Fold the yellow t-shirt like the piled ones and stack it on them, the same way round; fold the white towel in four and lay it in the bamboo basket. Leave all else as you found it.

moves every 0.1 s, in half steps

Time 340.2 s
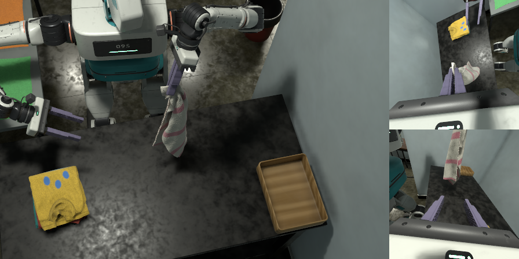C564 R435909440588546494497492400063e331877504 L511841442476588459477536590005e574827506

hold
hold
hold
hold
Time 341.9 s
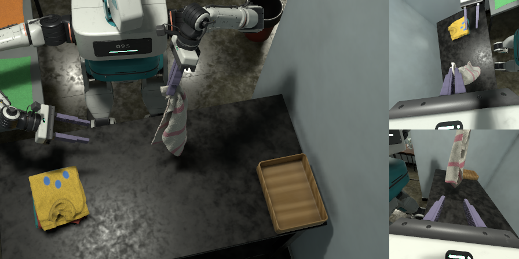C564 R443911438591542505508495400058e334874495 L511841442476588459477536590005e574827506

R554512486503484493500
R559514486503484493496
R562516487503484493500
R564516488503484493497
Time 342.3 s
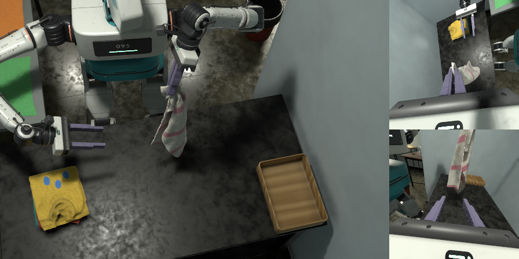C564 R457914435591537518520497402051e343873478 L511841442476588459477536590005e574827506

R567516486505486493500
R568518489505486493500e560510435
R567520491503484493500
R567518493503484493497
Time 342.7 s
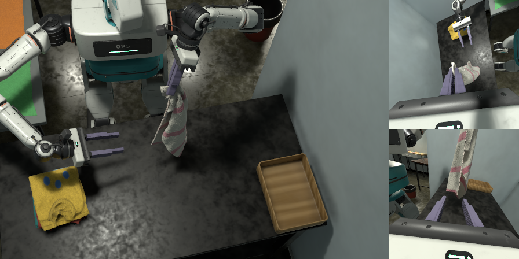C564 R472918433590531530533498405048e357876463 L511841442476588459477536590005e574827506

R563518496503486493500
R560516499503486493500
R557516502504488495500
R554516505503490497500
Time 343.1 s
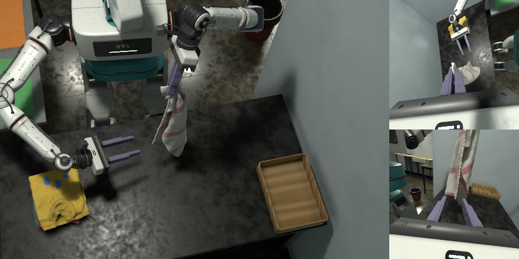C564 R485922433588526541542499409048e371882454 L511841442476588459477536590005e574827506

R547514507e541508481
R536512507
R519508505
hold
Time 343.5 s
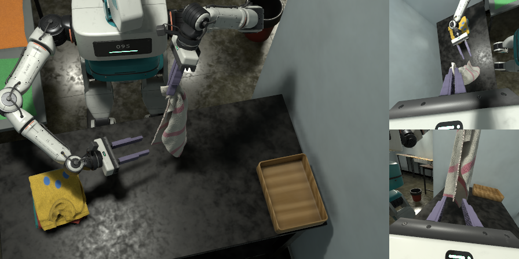C564 R491924434587525542544499410048e378884451 L511841442476588459477536590005e574828506

R500500500
hold
hold
hold
R511504506
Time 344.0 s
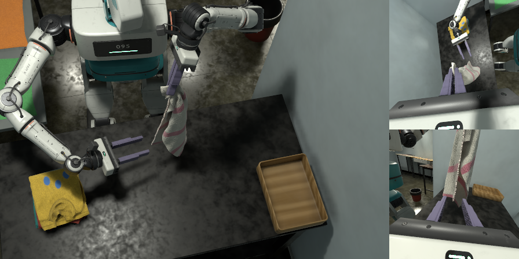C564 R492924434587525542543499410048e378884451 L511841442476588459477536590005e574827506

R522506510
R530508516
R535510520500500500497
R537510520
